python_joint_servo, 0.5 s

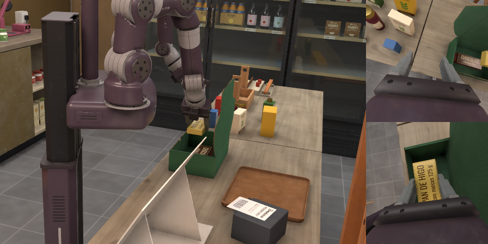R joints -39 5 67 95 136 22 17, 317 96 969, 20 50 -84, 93 -38 0, 55. L joints 56 29 19 132 108 40 0, 341 367 1017, 62 -16 -77, -26 -97 0, 70. Torso joints 816. Base. Camera 65 -1439 1510, 12 94 -32, 99 -11 6
right.servo_j([-0.681, 0.089, 1.172, 1.651, 2.374, 0.389, 0.300])
right.gripper.move(0.055)
left.servo_j([0.983, 0.506, 0.323, 2.301, 1.888, 0.694, 0.007])
left.gripper.move(0.070)
torso.move(0.816)
base.move(0.000, 0.000, 0.000)

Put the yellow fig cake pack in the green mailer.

right.servo_j([-0.713, 0.143, 1.191, 1.566, 2.418, 0.379, 0.287])
right.gripper.move(0.034)
left.servo_j([0.983, 0.506, 0.323, 2.300, 1.886, 0.694, 0.008])
